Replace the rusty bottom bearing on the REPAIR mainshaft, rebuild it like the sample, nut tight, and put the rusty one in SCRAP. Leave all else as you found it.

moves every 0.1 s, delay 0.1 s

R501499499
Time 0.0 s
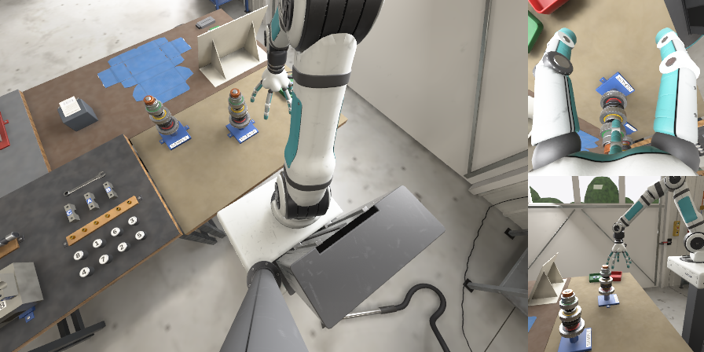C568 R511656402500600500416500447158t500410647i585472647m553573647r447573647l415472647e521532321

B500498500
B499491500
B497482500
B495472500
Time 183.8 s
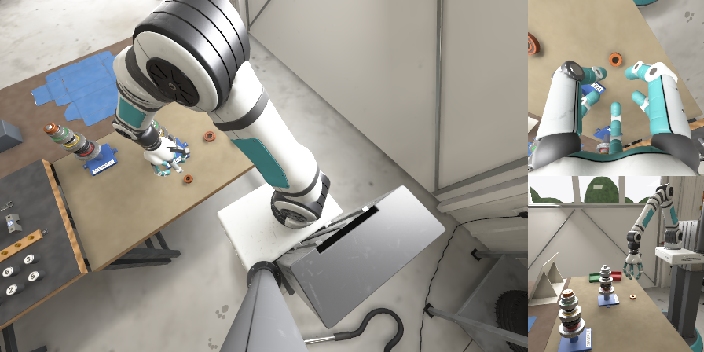C568 R413672334501600500412501452056t500464647i534489647m521529647r479529647l466489647e483538305

R501550500
R501546500
R502537500
R502526500
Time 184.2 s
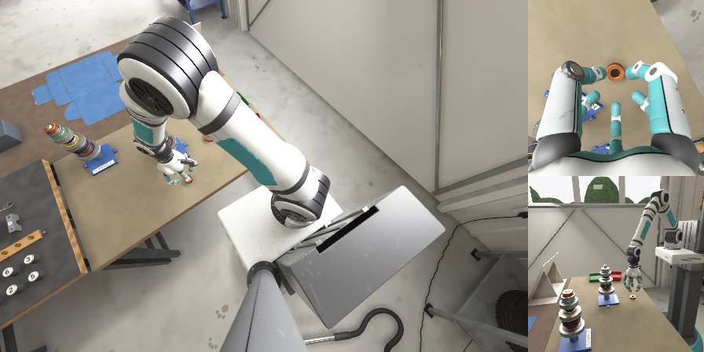C568 R413691334501600500412501452056t500464647i534489647m521530647r479529647l466489647e470548310

R502516500
R501510500
hold
R501500499
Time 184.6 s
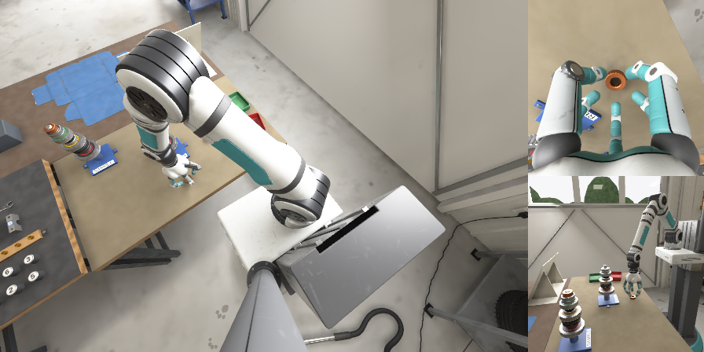C568 R413701334500600500412500452056t500464647i534489647m521530647r479529647l466489647e466553312

hold
hold
hold
R502503500
R502507500
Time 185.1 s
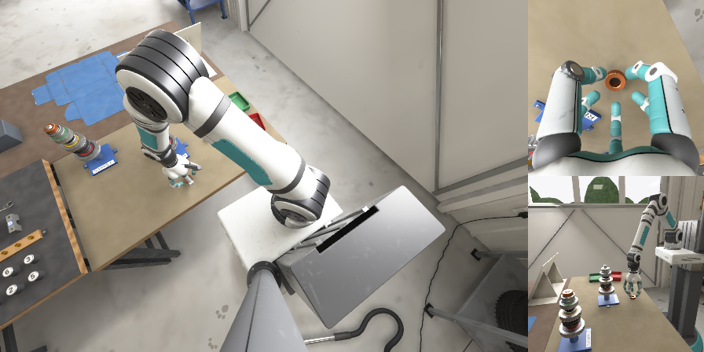C568 R413701334500600500412500452056t500464647i534489647m521530647r479529647l466489647e466553312

R501511500
R501513500
R501512500
R502508500
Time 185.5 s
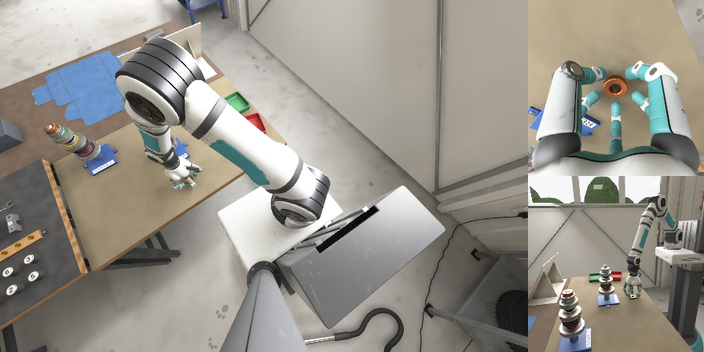C568 R413706334500600500412500452056t500464647i534489647m521530647r479529647l466489647e463556313

R501503500
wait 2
Rt500502500i498501500m499498500r501498500l502501500
Rt500505500i494502500m497495500r504495500l505502500
Rt500508500i491503500m495492500r505492500l509503500
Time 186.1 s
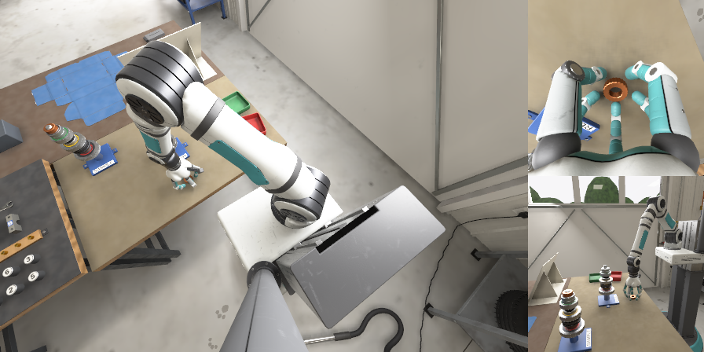C568 R413708334500600500412500452056t500464647i534489647m521529647r479529647l466489647e462558314

Rt500510500i489503500m494491500r507491500l511503500
Rt500505500i494502500m497495500r504495500l506502500
Rt500505500i495502499m497495499r503496499l505502499
Rt500504498i493502497m496495497r505494497l507502497
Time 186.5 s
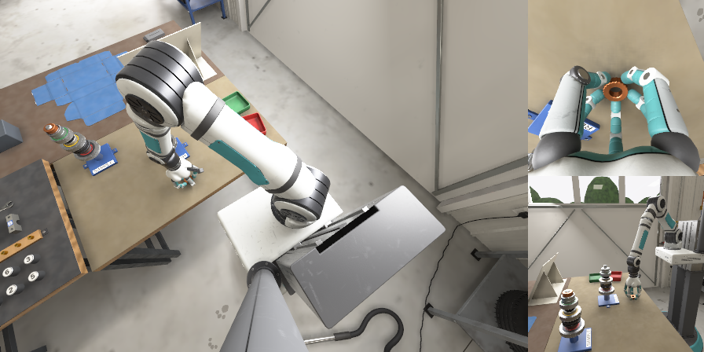C568 R413708334500600500412500452038t500473647i525492647m516521647r484522648l475492647e462558314

Rt500512494i482506490m489486491r511484490l518506490
Rt500514492i479507488m487483488r513481487l521507488
Rm488484489
Ri480506489r512482489
Rm489485490
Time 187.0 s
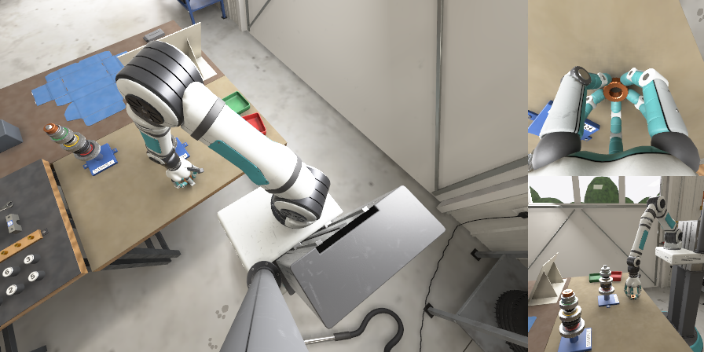C568 R413708334500600500412500452034t500475646i523493646m514519646r485520646l476492646e462558314

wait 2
R502493500
R502485500
R501473500
R501462500
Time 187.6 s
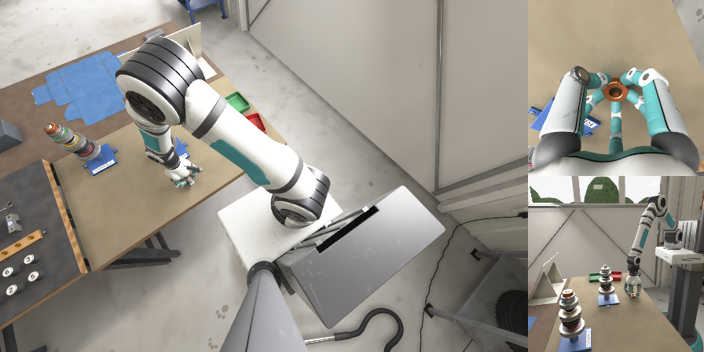C568 R413705334500600500412500452034t500475646i523493646m514519646r485520646l476492646e463556313

R501453500t500515492i477506487m487483489r513480487l522509487
R501447499t500517491i474507485m486481487r515478485l524510485
R501445500t500519490i472507483m484478485r516476483l527511483
R501445500
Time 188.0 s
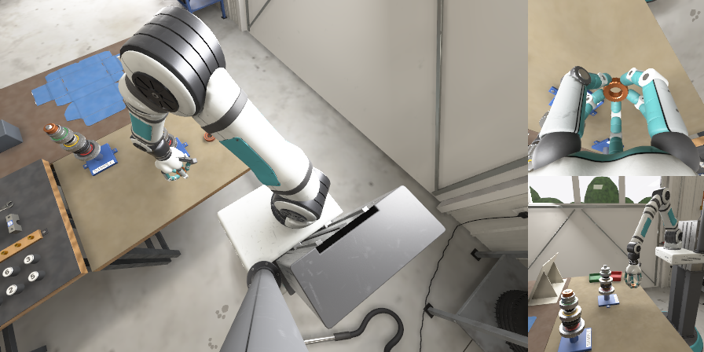C568 R413683334500600500412500452033t500475646i523493646m514519645r486520646l477492646e474545309

R501445500l527510483
R501444500500498500500
R499445504500494500500
R495447509499489500500
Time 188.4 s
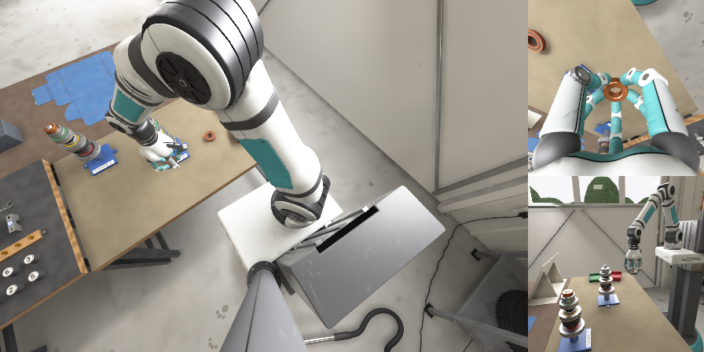C568 R413660335500600500413500450033t500475646i523493646m514519646r486520646l477492646e487536303

R490454516499479500500
R485461522500470500500
R482472526501464500500
R481481529500461500500
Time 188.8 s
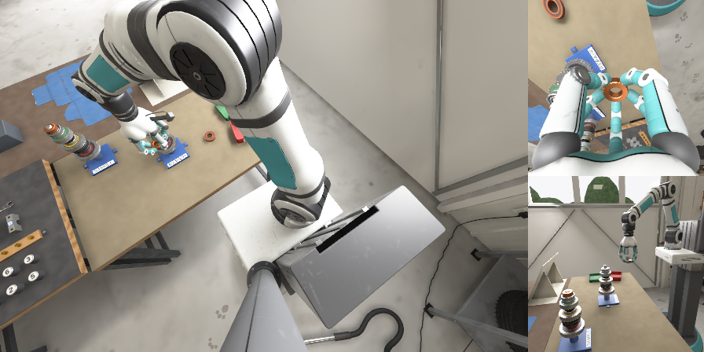C568 R407641342500600500436499423033t500475646i523493646m514519646r486520646l477492646e491533303

R480489530500459500500
R480493531501459500500
R480497530501459500500
R480498529500459501500
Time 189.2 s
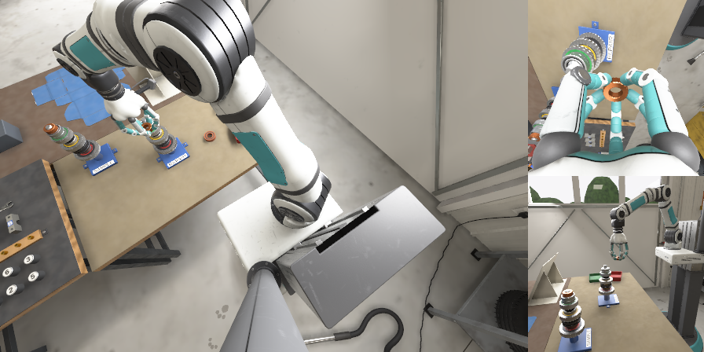C568 R398637355500600500491500400033t500475646i523493646m514519646r486520646l477492646e484539309

R480499529500459501500
R482499528500460501500t500519489i472507482m484479485r515475483l526511483
R486502523501467501500
R490505517501477501500
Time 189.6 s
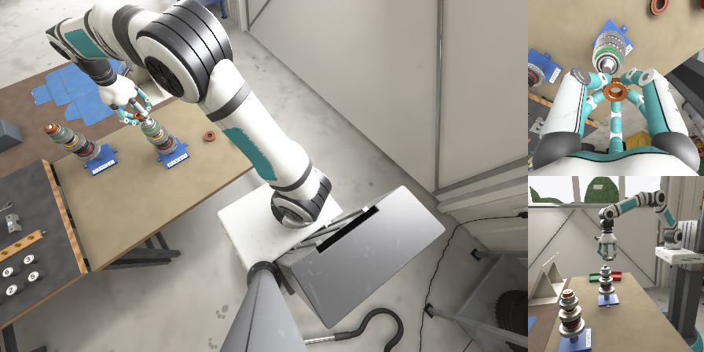C568 R389637368500600499548499412033t500475646i523493646m514519646r485520646l476492646e475547317

R495508509500487500500
R499510503500495500500
R501506500
hold
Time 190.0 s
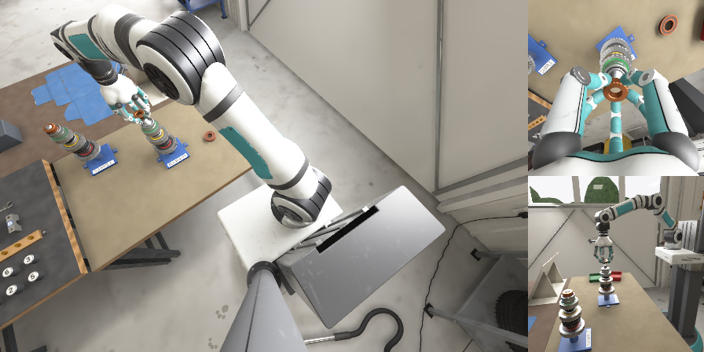C568 R387641371500600499562499422033t500475645i523493646m514519646r485520646l476492646e471552320

hold
hold
R501503500
R501507500
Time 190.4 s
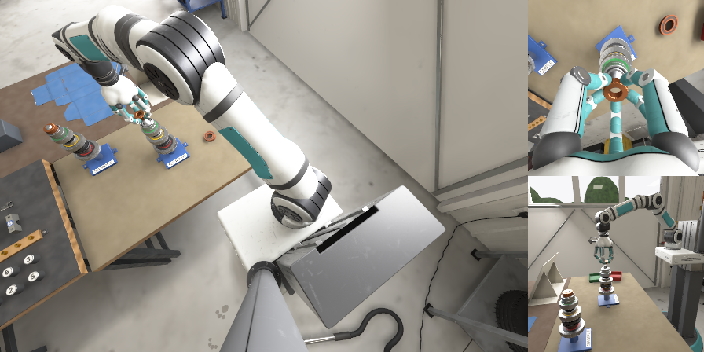C568 R387642371500600500562500422033t500475645i523493646m514519646r485520646l476492646e471552320

R501510499
R502510499
R502509499
R502508500i472506483m485479485r515475483
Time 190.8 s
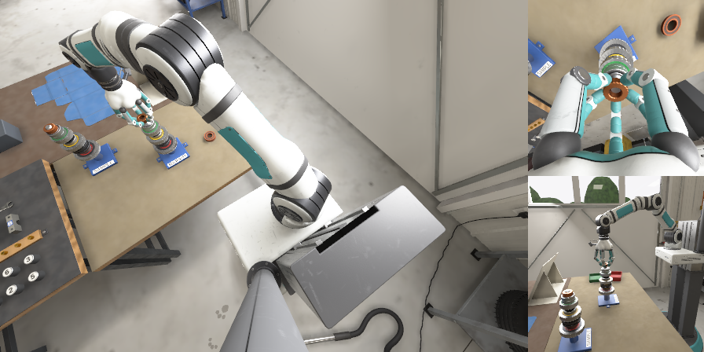C568 R387646371500600500562500422033t500475645i523493646m514519646r485520646l476492646e470553321

R501504500
hold
hold
R501500500501511500500
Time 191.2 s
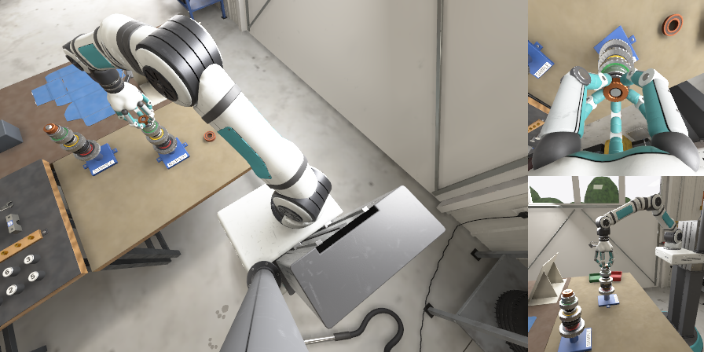C568 R387648371500600500562500422033t500476645i523493646m514519646r485520646l477492646e470553321

R501500500501524500500
R501500500500537501500
R501500500500547501500
R501500500500552500500
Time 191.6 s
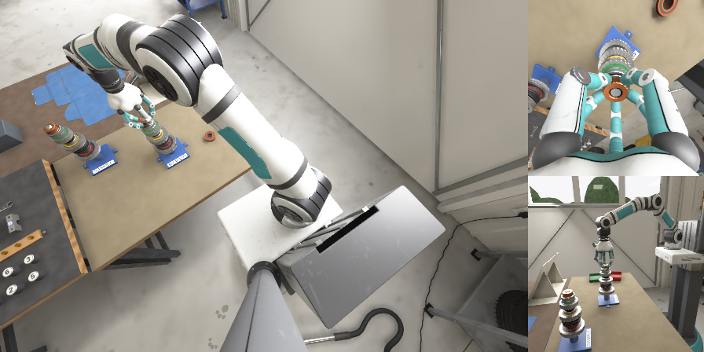C568 R387648371500600500534500406033t500476645i523493646m514519646r485520646l477493646e470553321

R501500500500553500500
R501500500500553500500
R501500500500553500500
R501500500500553500500
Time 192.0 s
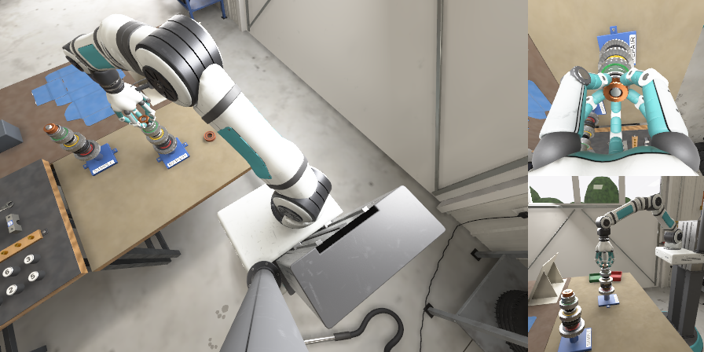C568 R387648371500600500459500409033t500475645i523492646m514519646r485520646l477492646e470553321

R501500500500553501500
R501500501500552501500
R501500501500552500500
R501500501500553500500
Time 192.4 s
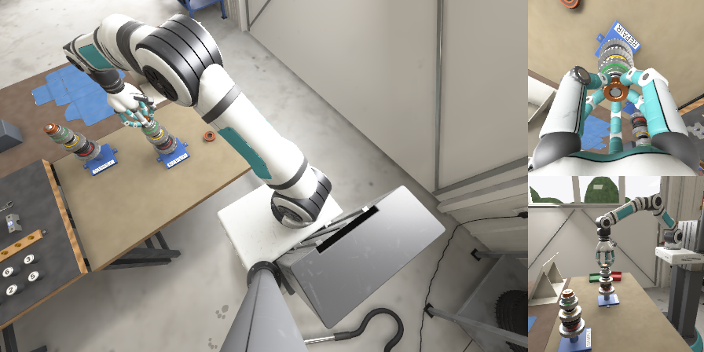C568 R387648371500600500404500472033t500475645i523492646m515519646r485520646l477492646e470553321

R501500501500553500500
R502499501500553500500i472506483m483480485
R502499500500553501500
R502500500500553501500
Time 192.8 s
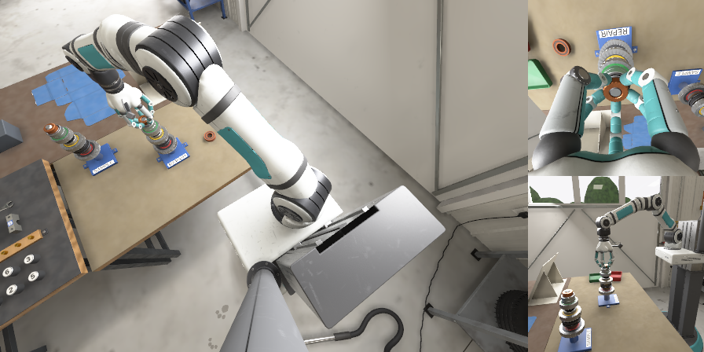C568 R387648371500600500408500539033t500475645i523492646m515519646r485520646l477492646e470553321

R502499500500553500500
R502499500500552500500
R502499500500552500500
R502499500500552500500
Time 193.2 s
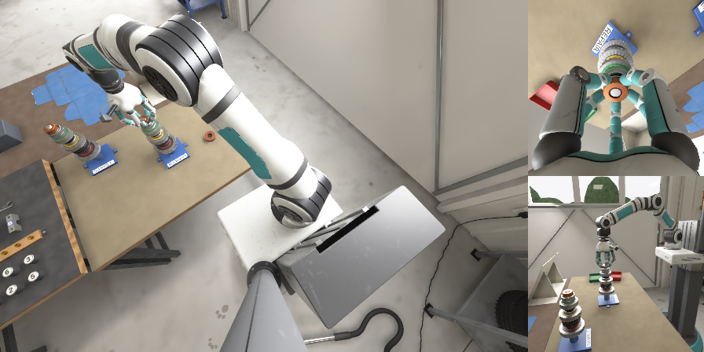C568 R387648371500600500472500596033t500475645i523492646m514519646r485520646l477492646e470553321

R502499500500552501500
R502499500500553501500
R502499500500553500500
R502499500500552500500
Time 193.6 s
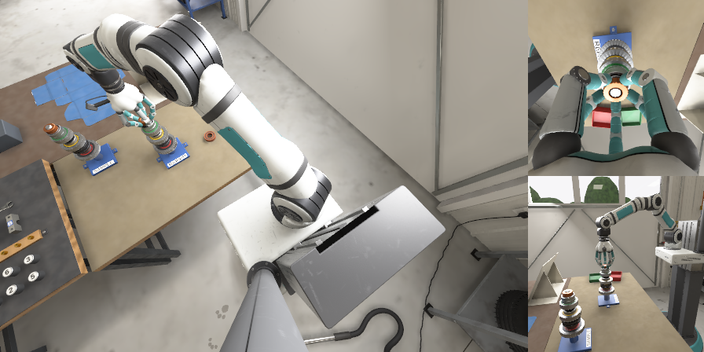C568 R387648371500600500548500588033t500475645i523492646m514519646r485520646l477492646e470553321

R502499500500552501500
R502499500500552501500
R501499500500552500500
R501499500500552500500t500517491i474505485m485482487r513477485l525509485
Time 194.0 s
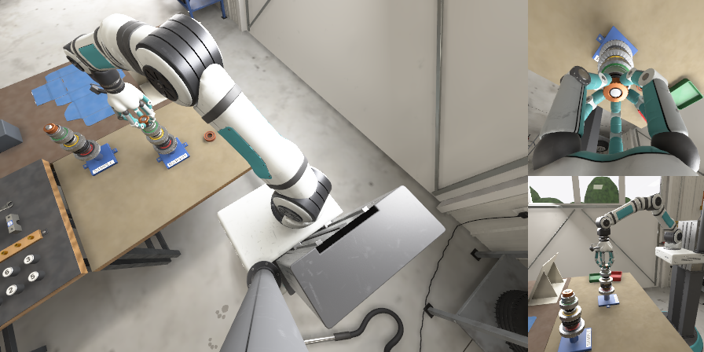C568 R387648371500600500596500529033t500475645i523492646m514519646r485520646l476492646e470553321

R501499500500545500500t500508496i488503494m493491495r506489494l512504494
R501499500500534500500t500499500i500500501m500499500r500499500l501500500
R501499499500519501500i501500500m501500500r500501500l499500500
R501498499500503501500t500499500m501500500
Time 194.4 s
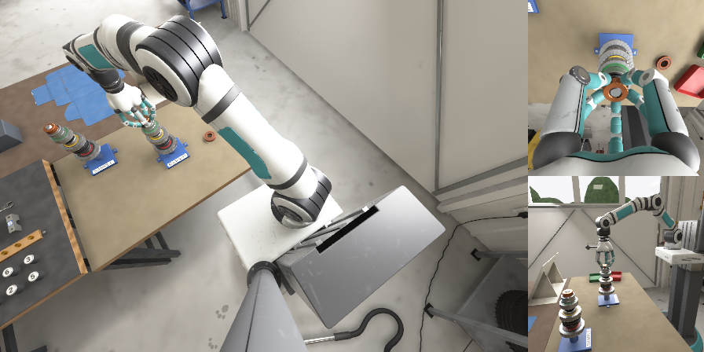C568 R387648371500600500596500471036t500474646i524492647m515520646r484521647l475492646e470554321

R501498499500489500500i500500499m500500499r500500499
R501498499500478500500t500499499i501499499m500501499r499501499l499500499
R501498499500466500500t500494500i506497500m503505500r496505500l494498500
R501498500500455500500t500492501i509496500m505508500r495507500l491497500
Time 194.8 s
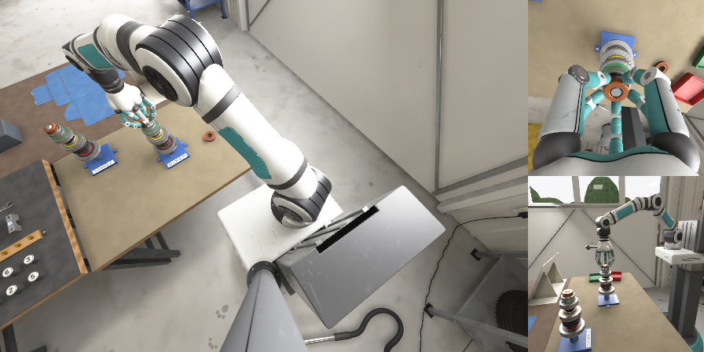C568 R387648371500600500600500492039t500473645i526492646m516522646r484523646l474491646e470553321

R501499500500449500500t500494501i508497500m506508500r496505500
R502499500500447500500t500497501i504499500m503504500r498503500l496499500
R502499499500447500500
R502499499500447500500
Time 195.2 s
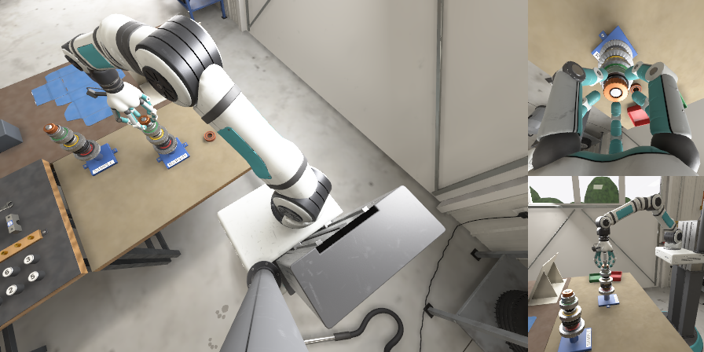C568 R387648371500600500578500562054t500466646i533489646m521529646r480528646l466489646e470553321

R502499500500447501500t500499500
R502499500500447501500
R502498500500447500500
R501498500500447500500
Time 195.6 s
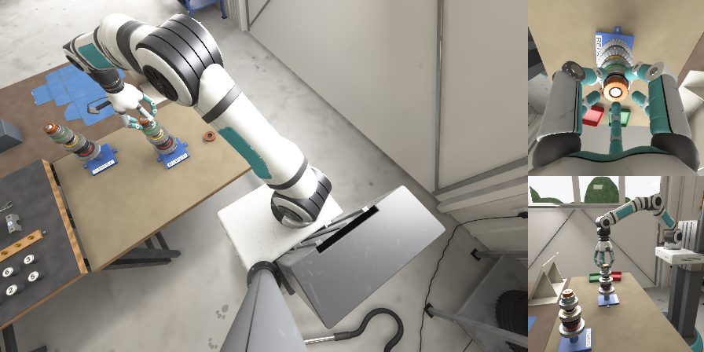C568 R387648371500600500510500599055t500465646i533489646m521529646r480528646l466489646e470553321

R501499500500448500500
R502499499501448500500
R502499499501447500500
R501499499500447500500
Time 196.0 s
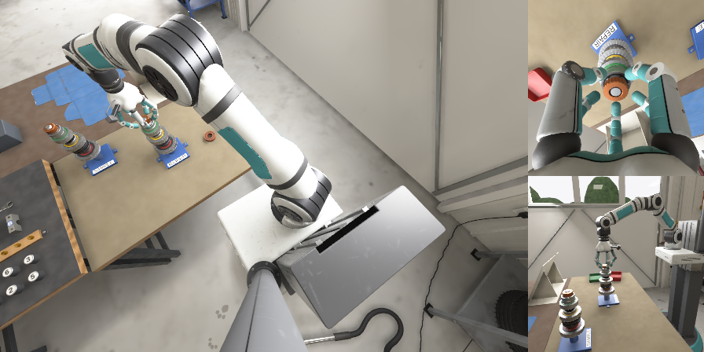C568 R387648371500600500437499578055t500465646i533489646m521529646r480528646l466489646e470553321

R501499500500447500500
R501499500500447500500
R502498500500447500500
R502499500500447500500
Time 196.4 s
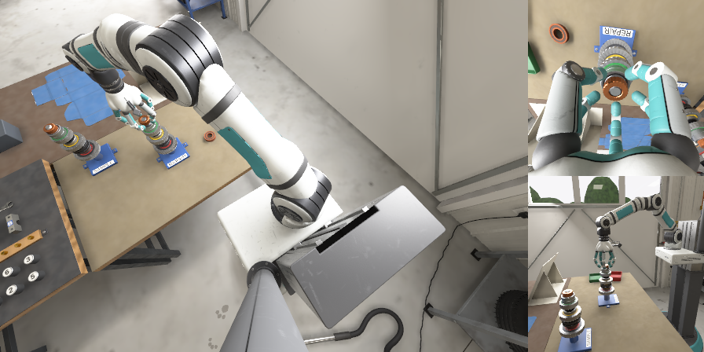C568 R387648371500600500400500509055t500465646i533489646m521529646r480528646l466489646e470553321

R502499500500448500500
R501499499500448500500
R501498499501447500500
R502499499501447500500
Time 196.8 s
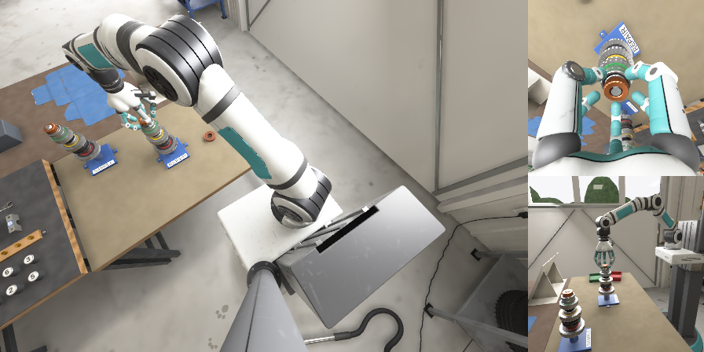C568 R387648371500600500417500444055t500465646i533489646m521529646r480528646l466489646e470553321

R502499500500447500500
R501499500500447500500
R501499500500447500500
R502499499500447500500t500503500i498501500m499498500r501498500l502501500
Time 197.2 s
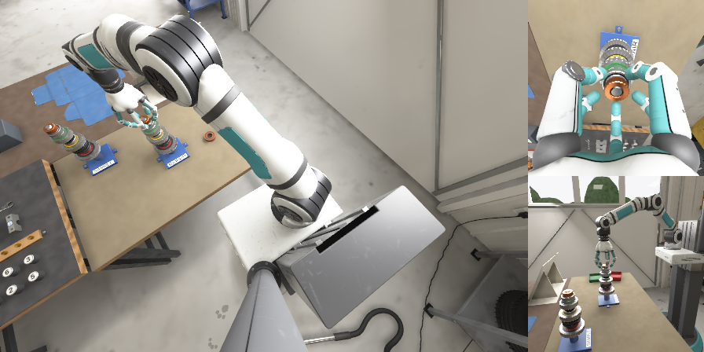C568 R387648371500600500492500400055t500465646i533489646m521529646r480528646l466489646e470553321

R502498499500448500500t500507500i494502500m497495500r503495500l506502500
R502498500500452500500t500510500i491503500m495493500r505492500l509503500
R501499500500462501500t500507500i490503500m494491500r506492500l510503500
R501499500500475501500t500505500i496501500m498497500r503497500l504501500
